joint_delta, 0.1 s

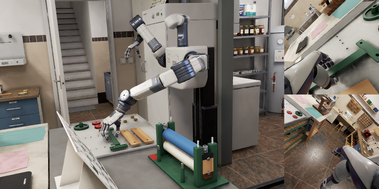R joints 148 16 74 104 68 95 57, 193 -596 379, 0 0 -100, 100 0 0, 96, tips 15 -12 123, 21 106 124, 4 106 125, -13 107 122, -28 104 102. L joints 90 46 -115 92 51 -44 68, 637 247 28, 0 0 -100, -100 2 0, 40, tips 15 -19 124, 21 -74 125, 4 -74 125, -12 -75 121, -27 -77 109. Torso joints 746. Base. Camera 914 1488 501, -34 -92 -20, -93 36 -6

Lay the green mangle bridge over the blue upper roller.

L497501501501494501504499t500500500i500500500m500500500r500500500l500500500 B500500500
